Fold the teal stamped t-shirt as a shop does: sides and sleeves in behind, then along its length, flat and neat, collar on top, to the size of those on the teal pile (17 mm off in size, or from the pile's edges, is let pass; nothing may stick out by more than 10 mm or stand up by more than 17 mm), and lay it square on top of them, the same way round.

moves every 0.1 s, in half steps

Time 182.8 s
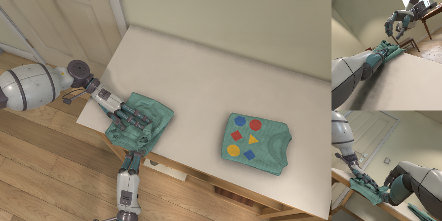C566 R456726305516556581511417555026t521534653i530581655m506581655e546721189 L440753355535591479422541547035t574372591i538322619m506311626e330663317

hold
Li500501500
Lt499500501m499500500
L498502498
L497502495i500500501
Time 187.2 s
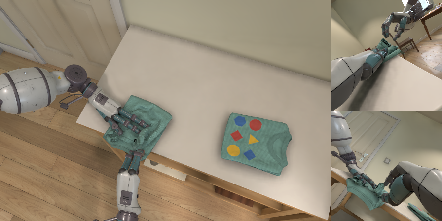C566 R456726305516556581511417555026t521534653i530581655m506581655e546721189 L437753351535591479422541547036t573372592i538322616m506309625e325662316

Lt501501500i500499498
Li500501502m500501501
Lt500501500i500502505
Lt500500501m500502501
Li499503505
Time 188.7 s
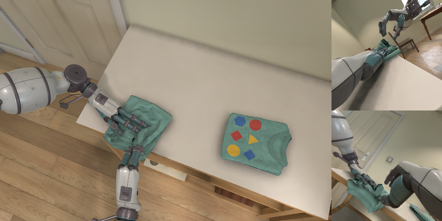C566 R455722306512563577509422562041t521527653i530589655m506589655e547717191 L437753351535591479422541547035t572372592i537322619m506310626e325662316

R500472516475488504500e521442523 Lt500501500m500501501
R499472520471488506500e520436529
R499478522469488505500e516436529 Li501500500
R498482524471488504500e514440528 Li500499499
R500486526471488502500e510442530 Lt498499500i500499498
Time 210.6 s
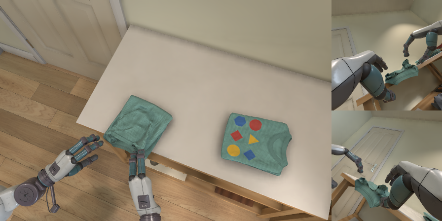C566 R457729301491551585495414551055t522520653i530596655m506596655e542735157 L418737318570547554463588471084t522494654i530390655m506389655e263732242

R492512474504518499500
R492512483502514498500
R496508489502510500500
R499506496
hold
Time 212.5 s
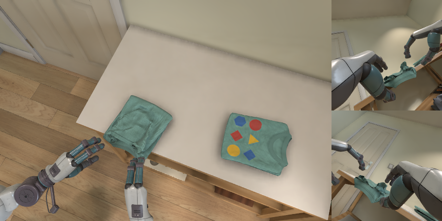C566 R456731297500549587501413549055t522520653i530596655m506596655e536742154 L420736315572545553461589478084t522494654i530390655m506389655e263732242

L508494485508508501500e502500500
L508496485508508501500e500500502
L509498483508508501500e500500502
L511498481510510503500e500500502
L509498481510510503500e500498502
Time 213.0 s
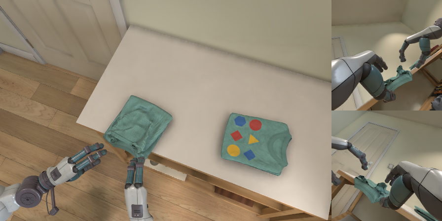C566 R456731297500549587501413549055t522520653i530596655m506596655e536742154 L422735311575542551458590488084t522494654i530390655m506389655e263732242

L509500481509510505500e500498502
L511504479511510508500e499498504
L511506479511510508500e501498504
L509508481511510508500e499496504
L507510481511510510500e499496506
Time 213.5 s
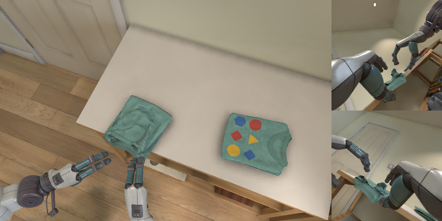C566 R456731297500549587500413549055t522520653i530596655m506596655e536742154 L425736306577542548451587501084t522494654i530390655m506389655e263732242

L507514483511508510500e499496506
L506516485510508512500e499496506
L506516487510506514500e501496506
L505518491510506514500e501496506
L503520492510504514500e501496504
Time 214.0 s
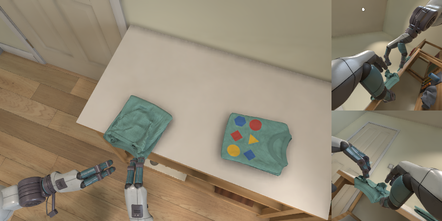C566 R456731297500549587500413549055t522520653i530596655m506596655e536742154 L426741302575546548442581513084t522494654i530390655m506389655e264732243

L501522496510502514500e499496504
L500522500512502514500e499498504
L499522504512500516500
L497520508512496514500
L494518511512496514500
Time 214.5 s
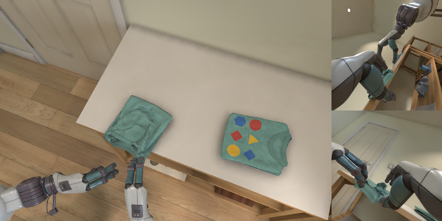C566 R456731297500549587501413549055t522520653i530596655m506596655e536742154 L426747302568550553432570521084t522494654i530390655m506389655e264732244

L494516513512494514500
L495512518512492512500e501498504
L493510519513492510500e499496506
L492506525515490508500e499496506
L490504525511490506500e499496504
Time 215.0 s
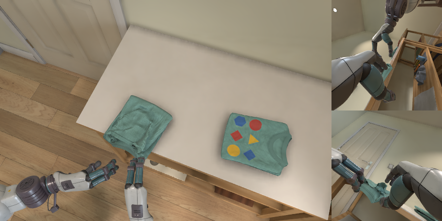C566 R456731297500549587501413549055t522520653i530596655m506596655e536742154 L424750308559550564424560524084t522494654i530390655m506389655e264731245

L489502521500488502500e497494504
L489500519492486499500e497492506
L489496519491486495500e497492506
L491494519491488493500e497492506
L491490517489488490500e497492506
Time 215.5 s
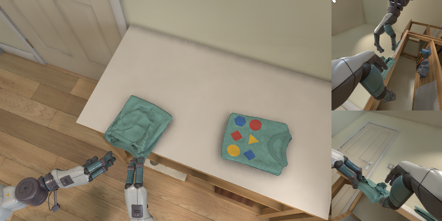C566 R456731297500549587500413549055t522520653i530596655m506596655e536742154 L420749314553551568423563512084t522494654i530390655m506389655e263729246

L491486517490488488500e497492506
L492486513488490486500e495492503
L493488509484492483500e495492503
L493488505482494483500e495492503
L495488503482494483500e495492503
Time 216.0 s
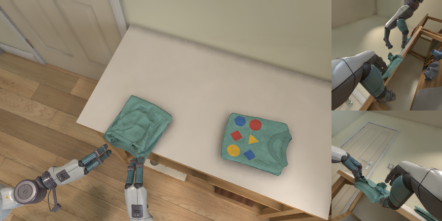C566 R456731297500549587501413549055t522520653i530596655m506596655e536742154 L418746316554553565432573497084t522494654i530390655m506389655e262727247

L495488505485494482500e497492504
L495488503485496482500e495492503
L495486503486496484500e496494501
L498484502488498484500e498494502
L498486502488498484500e496494501
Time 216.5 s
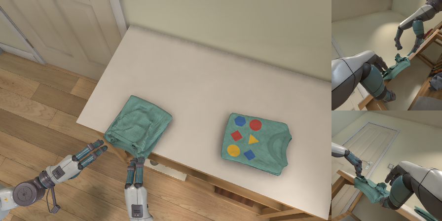C566 R456731297500549587500413549055t522520653i530596655m506596655e536742154 L418742317560552560445582483084t522494654i530390655m506389655e261724248

L498488502488498486500e497494504
L498488502490498486500e497494504
L498488500492500487500e498494502
L498488500494500489500e498496500
L498490500493500491500e498496502
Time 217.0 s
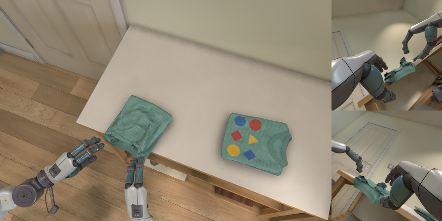C566 R456731297500549587500413549055t522520653i530596655m506596655e536742154 L417738317566549556456587475084t522494654i530390655m506389655e260723249

L498492500493500491500e498496502
L498492500495500491500e498498500
L498492500497500493500e498498500
L500496500499500496500e500498502
L500498500e500500502
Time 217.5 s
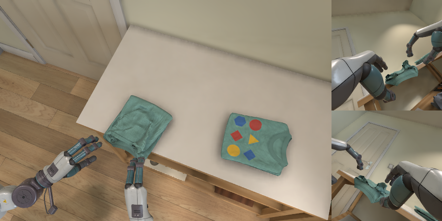C566 R456731297500549587500413549055t522520653i530596655m506596655e536742154 L417736317570547554462588472084t522494654i530390655m506389655e260722249

hold
L500498500498500500500
L500498500
hold
hold
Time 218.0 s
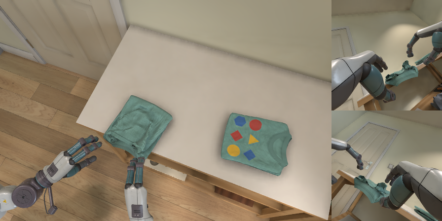C566 R456731297500549587500413549055t522520653i530596655m506596655e536742154 L417736317570547554463588471084t522494654i530390655m506389655e259722250

R500500502500502500500t500497500i500502500m500502500 L502500502
R498500502500504500500t500494500i500506500m500506500 L503502505
R495502503500506500500t500491500i500509500m500509500 L505502507
R495502507502508500500t500489500i500511500m500511500 L507502509
R497504510502510498500t500489500i500511500m500511500 L508502511
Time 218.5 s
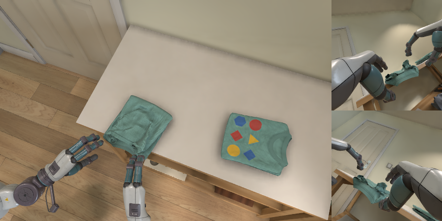C566 R456731298505548588503412548076t522510653i530606655m506606655e533745156 L418736319570547554463588471084t522494654i530390655m506389655e261723250

R496506514500510498500t500488500i500511500m500511500 L510504514
R498506516500512500500 L512504514502502500500
R497506518502512500500 L512502516
R499506518502512500500 L512502516
R501506520500510500500e478516523 L512502514
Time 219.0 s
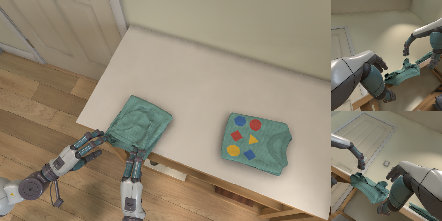C566 R456732303514547587508412546095t521500653i530615655m506615655e526752161 L421737323570547553462588472084t522494654i530390655m506389655e264727252

R502508525500508500500e482512526 L512502516
R506510529500508498500e484510526 L512502516
R506512529500506500500 L512504516
R506512527500504500500 L512502516
R505516521 L512504514
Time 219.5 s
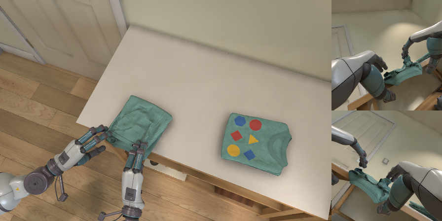C566 R457735311519547586510412546095t521500653i530615655m506615655e521755167 L425738327570547553462588472084t522494654i530390655m506389655e268730254

R504518517500502500500 L510506512e511508508
R502520510 L507508509e509508505
R501518506 L505508509e508508501
R501514504 L503506507e508508499
R502508502 L503504505e504504501
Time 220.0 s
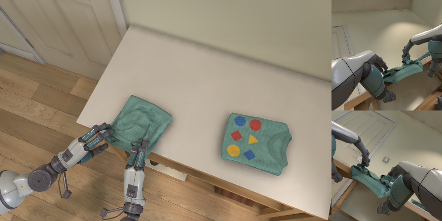C566 R458740313520547586510412546095t521500653i530615655m506615655e519757167 L426740329570547553462588472084t522494654i530390655m506389655e271732255

Le502502500
R500502500
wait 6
Rt500505500i500497500m500497500 Lt500499500i500502500m500503500
Rt500509500i500493500m500493500 Lt500495500i500506500m500507500
Rt500512500i500490500m500490500 Lt500492500i500509500m500510500
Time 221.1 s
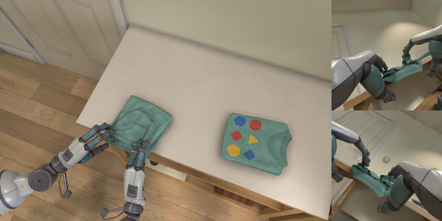C566 R458740313520547586510412546088t522504653i530612655m506613655e519757167 L426740330570547553462588472080t522493654i530392655m506392655e271733255

Rt500512500i500489500m500489500 Lt500490500i500511500m500511500
Rt500512500i500489500m500489500 Lt500491500i500510500m500505500
Rt500503500i500494500m500494500 Lt500492500i500504500m500505500
Rt500507500i500495500 Lt500498500i500503500m500504500
Rt500498500i500499500m500499500 Lt500498500
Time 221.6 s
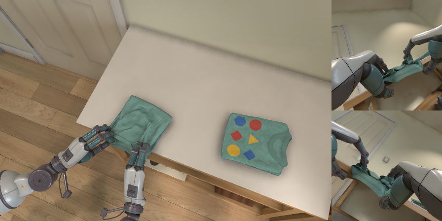C566 R458740313520547586510412546063t522517653i530600655m506600655e519757167 L426740330570547553462588472057t522481654i530404655m506403655e271733255

Rt500502500i500496500m500495500 Lt500499499i500504499m500501499
Rt500502500i500497500m500498500 Lt500491499i500508499m500503499
Rt501516498i500489499m500495499 Lt500499500i500499500m500500499
Rt500501500i500499500m500498500 Li500497500m500500501
Rt500501500i500498500
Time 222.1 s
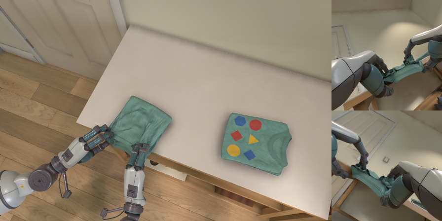C566 R458740313520547586510412546047t522527652i530593654m506596654e519757167 L426740330570547553462588472051t522478653i530406654m506405654e271733255

Rt499494501i500502500 Li500499500m500499500
R500500502
R502500502i500501500 L502500502
R501500504
R501500504 L502500502
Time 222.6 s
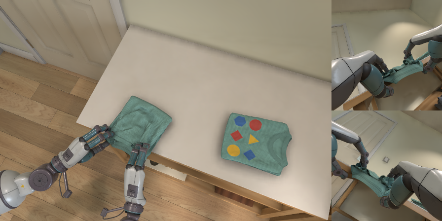C566 R458740313520547586510412546054t521521653i530596655m506596655e519757168 L427740330570547553462588472054t522479654i530405654m506404654e271733255

R501498504 L502502502
Ri500499500
R501498504 L502500500498498498500
L502500502
R501500504 L504502503500500500500
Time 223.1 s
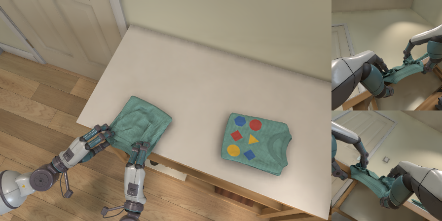C566 R458740314520547586510412546054t521521653i530595655m506595655e519757168 L427740330570547554463588471054t522479654i530405654m506404654e272734255

hold
R501498504 L502500502
R499498504502498500500 L502500502
R500500502
R502500500500500500500
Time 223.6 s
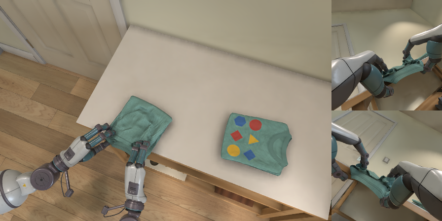C566 R458740315519546587510411545054t521521653i530595655m506595655e519757169 L428740331570547554463588472054t522479654i530405654m506404654e273734255

hold
hold
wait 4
R500504502 L500504500
R500508502 L500508500
R500510500e504498501 L500510500
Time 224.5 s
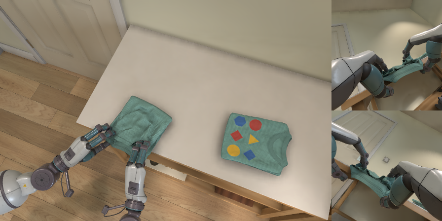C566 R458740315519547586510412545054t521521653i530595655m506595655e519757169 L428741331570547554463588472054t522479654i530405654m506404654e273735254

R500510498 L500508500
R500508500 L500508500
R498508500 L502506500
L502504500
R500506502 L500504502
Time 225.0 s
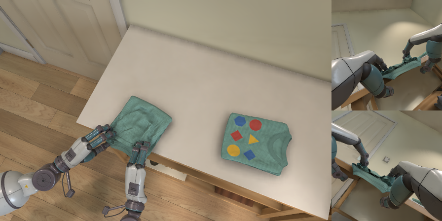C566 R458742315519546586510411545056t521521653i530597655m506597655e519757168 L428743331570546554463589472054t522479654i530404655m506404654e273736253

Ri500498500m500498499
Ri500497500
hold
hold
Ri500496500m501497500 Li500502500
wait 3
Ri500496499m500497499
Li500503500
R500504500 L500502500
R498506498m500497500 L498502498e497492504
R497506495 L497504495
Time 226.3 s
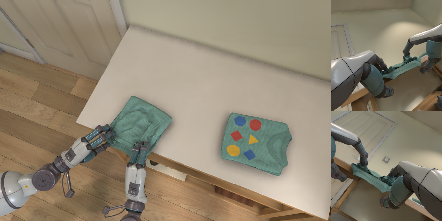C566 R458742315519546587510411545055t521521653i530596654m506596654e519757168 L428743330570546554463589472054t522479654i530404655m506404654e273736253

R495506493 L497502493
R493506491 L495502493
R491504491m499496499 L493502493
R491504491i500495500 L493502491
R493506491 L495502491i499504500m500501501
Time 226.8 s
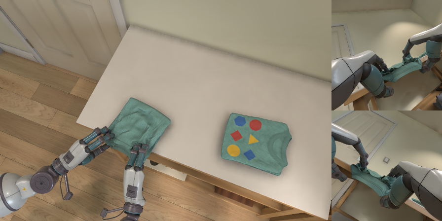C566 R457742313519546587510411545054t521521653i530595654m505595654e518757167 L426743328570547554463589472055t522479654i530404655m506404654e271735252

R495506493 L495502493
R495506495 L497502495
R496506497m501496500 L498502498
Li500502499
Rm501497500 Lm500501499
Ri501498500 Li501501499
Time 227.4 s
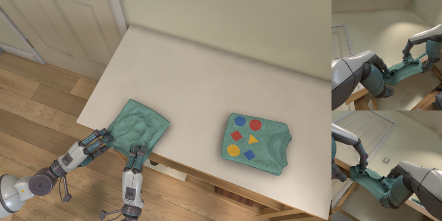C566 R456742311519546587510411545053t521521653i531594655m506595655e518758166 L425743327570546554463589472053t522479654i530406654m506405654e270734251

hold
Ri500498500 Li501500500
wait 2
Ri500499500
Rm500498499 Li500500501
hold
R500504502t500504500i500495500m500499500 L500500502t500496499i500503500m500503500
R502502502t500505500i500494500m500500501 L502498502t500494500i500506500m500505500
R501500504 L504496503i500506500
R501498504t500504500i500493500 L504494503t500496500i500506500m500505500
R501498504t500504500i500493500 L502494502t500496500i500506500m500505500
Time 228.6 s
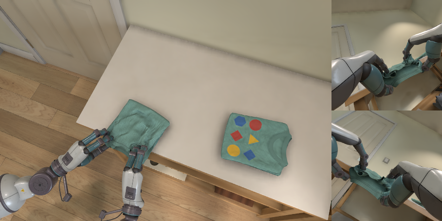C566 R456741312519546587510411545047t522525653i530591655m506595655e518758166 L426742327570546554463589472043t522474653i530411655m506409654e271734252

R501498504t500504500i500493499m500500499 L502496502t499496500i500507500m500505500
R501498504t500504500i500492499 L504496503t499496500i500506500m500505500
R501496504t500504500i500492499 L504496503t500496500i500507500m500505500
R501496504t500504500 L502496502t500495500i500508499m500505500
R501498504t500504500i499500500 L502494502t500495500i500508499m500505500
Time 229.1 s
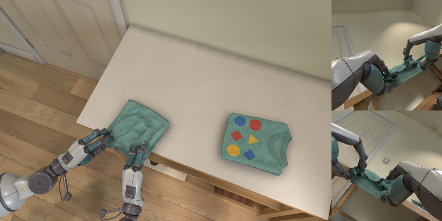C566 R456740313519546587510411545038t522531653i530584655m506595654e518758167 L426740328570546554463589472030t521468653i530419655m506417655e271733253

R501498504t500504500 L504494503t500495500i499508499m500505500
R501496504t500504500 L504496503t500495500m500505500
R501494504t500504500e507494509 L502496502t500495500i500505500m500505500
R499494504t500504500 L502496502t500495500i500506500m500505500
R499494504t499504500 L502496502t500495500i500506500m500506500
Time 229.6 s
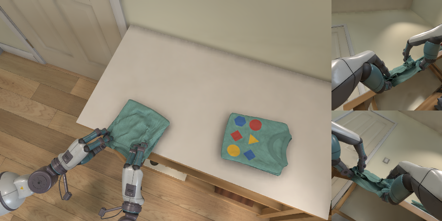C566 R456738314519547586510411545033t522536653i529585655m506595654e519757169 L427739328570547554463588472015t522461654i530426655m506423655e271733254

R500496502t499504500 L502494502t500494500i500507500m500506500
R502494502t500504500 L504494503t500494499i500508499m500506499
R501494504t500504500 L504494503t499493499i500509499m500506499
R501494504t500504500 L504496503t499493499i500509498m500506499
R502496502t500504500 L502496502t499498500i500504499m500505500
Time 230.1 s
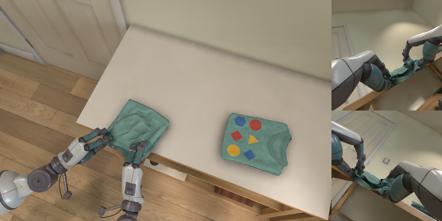C566 R457737315519547586510411545028t521542653i529585655m506595654e519757170 L427737329570547554463588472005t521457654i530432656m506431655e271732256

R500496502t500504500 Lm500506499
Rt500504500 L502498500t500498499m500506500
Rt500504500 L502500500m500506499
Rt500504500 Lt501483495i499512496m500504497
Rt500504500 Lt503471490i498520492m501507495
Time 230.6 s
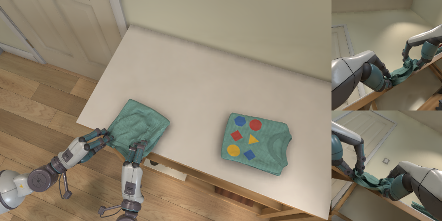C566 R457736315519547586510412545022t522547654i529585655m506595654e519756170 L428737329570547554463588472003t521458654i530433656m505436655e271732256

Rt500504500 Lt504462484i498526488m501511493
Rt500504500 Lm501511494
Rt500505500
Rt500507498i500494499m500498500
Rt501519492i500486496m500494499
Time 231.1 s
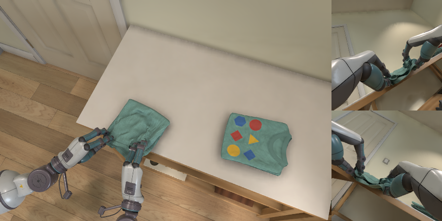C566 R457736315519547586510412545016t522553654i529585655m506595654e519756170 L428736329570546554463589472000t521454653i531434656m505435654e271732256

Rt503529486i500479494m500490498
Rt503529485i500479493m500490498
Ri500479493
Ri499478493
Rt503527487
Rm501495499
L500502500
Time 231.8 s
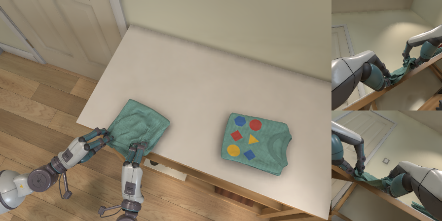C566 R457736315519547586510411545005t522559651i529582654m506587653e519757170 L428736329570546554463589472000t521454653i531434656m505435654e271732256

R502498500 L500500500
Rm500495498 L500498502
R500498500 Lm502511494
R500498500 L500498500
R500498500
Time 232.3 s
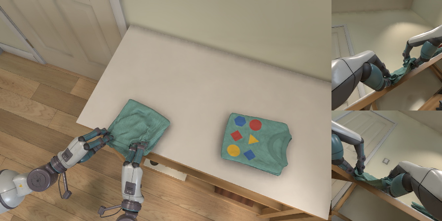C566 R457736315519547586510412545005t522559651i529583654m506587653e519756170 L428736329570547554463589472000t521454653i531434656m506435654e271731256

hold
hold
hold
L500500500
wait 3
R500496500498500500500 L500496500498500502500
R500492500496500501500 L500490500495500503500
R502486502493500505500 L502482500493500503500
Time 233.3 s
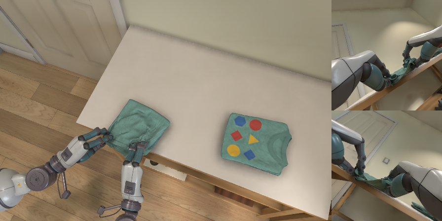C566 R457735315519549585511413547005t522559651i529582654m506586653e520756171 L428734329570549553462587469000t521454653i531434656m507435654e271729259

R502482502491500507500 L502474502493500505500
R502474502489500508500 L504466503491500509500
R502470502486500510500e514482528 L504460503486500510500
R502466502484500512500e517478537 L503454505482500511500
R503460505482500513500t504527486e518476543 L505448507480502515500t504465485e498424552
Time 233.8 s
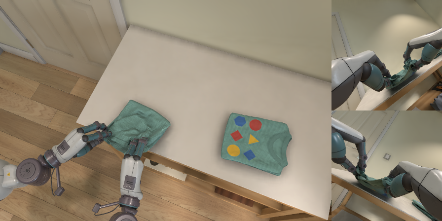C566 R457727315514560579519420557005t522559651i529582654m506586653e522752178 L428724330565560546455580459000t521454653i531434656m507435654e269713271

R505456507478500515500 L508446511479502517500e505430549
R507454509475500517500 L510444514477500517500e513434548
R508454513475498519500i500477493 L513444518475500519500e521444548
R510454516475498519500 L517446523475502519500e529458547
R510454516475500517500 L519448525475502519500e536466546
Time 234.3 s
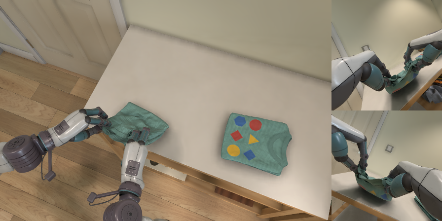C566 R459716318503578563530439574004t522559652i530582654m506586653e526744193 L431710335554578531444561444000t521454653i531434656m507435654e273697283

R511456518475500517500 L520450525475500517500
R515456520477500517500 L520452527475500517500
R517460523477500517500t504528486 L522458530475500517500
R520462525477500517500 L525460534477500517500
R520464529477500517500 L529464537477500517500
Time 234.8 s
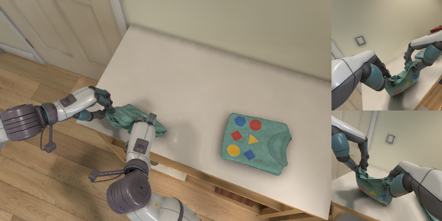C566 R463706324490589545538462584004t522559652i530581654m506586653e526735208 L437699342541591512436537433000t521454653i531435655m507435654e286688296

R522466532477500517500 L529464539477500517500
R524466532478500515500e501460551 L529466539477500517500
R524464530480500513500e501458547 L527466538480500515500e563466540
R522464528482500513500e498462542 L527466536484500514500
R517460525486500512500e496464540 L524462532486500512500
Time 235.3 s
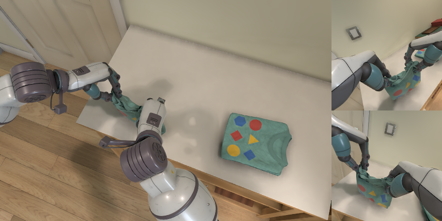C566 R468697332477594527541484590004t521559652i530581654m506586652e525724222 L444690352528596493432515428000t521454653i531435655m507435654e303679308

R515458522486500510500 L520462527486500510500
R513458518489500508500 L517460525489500508500
R511460518489500508500 L515460522491500509500
R512464514491500507500 L513464518493500507500
R510466512493500505500 L510468514493500505500
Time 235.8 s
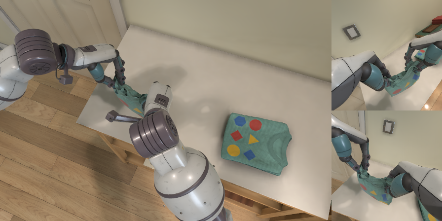C566 R472687336470594517542497591004t521559652i530581654m506586652e524715231 L448680357521596483432502427000t520454653i531435655m507435654e316672313

R507474509 L508474511495500503500
R503478507498500502500 L505478509497500504500
R503484505498500502500 L503486505
R502488502 L503490505
L502496502
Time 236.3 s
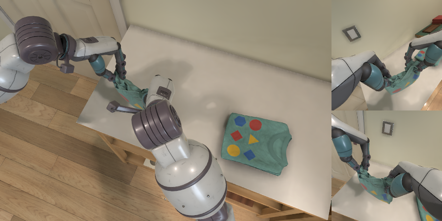C566 R472682338469594515542500591004t521559652i530581654m506586652e523710235 L449675359519596481432499427000t520454653i531435655m507436654e321669315

R500500500 L500498500
L500500500498500500500
L500500500
hold
hold
R497500495498502502500 L495500495
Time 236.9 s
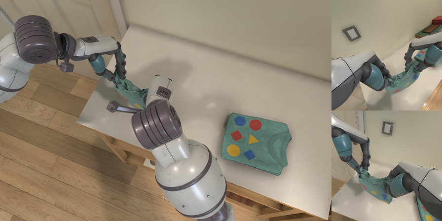C566 R473682338469594515542500591004t521559652i530581654m506586652e523710235 L449675359519596480432499427000t520454653i531435655m507436654e321669315

R489500490498504502500 L489500490502504502500
R476498482498508502500 L482500487500508502500e482494495
R465498475498510502500e508488499 L474498484498510502500
R454498467498514502500e525468496 L467498479498514502500
R449498460496518501500e529456496 L463502474497518504500
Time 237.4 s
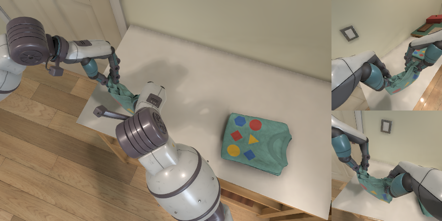C566 R465682332469594516550502587004t521559652i530581654m506586652e524708235 L443675355516596478426497433000t520454653i531435655m507436654e316669314

R444498457495518503500e526448500 L459500474497520504500
R440498457495518503500e521444505 L458500471495520503500
R440500457495520503500e517442511 L458502471495520503500
R440498457495520503500e512436516 L460500470495520503500
R440498457495518503500e505436519 L460502470495520505500
